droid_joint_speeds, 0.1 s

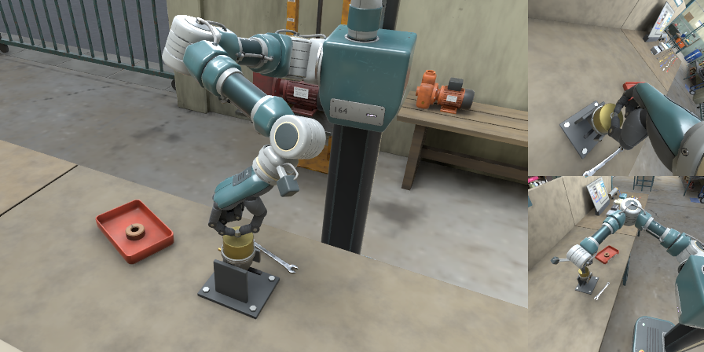R joints 111 23 -112 94 -98 102 -46, 569 -99 137, 1 1 -100, 36 -93 0, 0, tips 17 35 106, 19 56 109, 6 44 63, -10 42 57, -22 40 52. Torso joints 575. Camera 1126 169 686, -77 -30 -56, -37 93 1

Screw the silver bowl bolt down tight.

[0.06, -0.52, -0.46, -1.01, 1.24, 0.30, 1.24, 1.00, 0.000, 0.000, 0.000, 0.000, 0.000, 0.000, 0.000, 0.000, 0.000, -0.003, 0.013, -0.006, 0.000, 0.000, 0.000, 0.003]
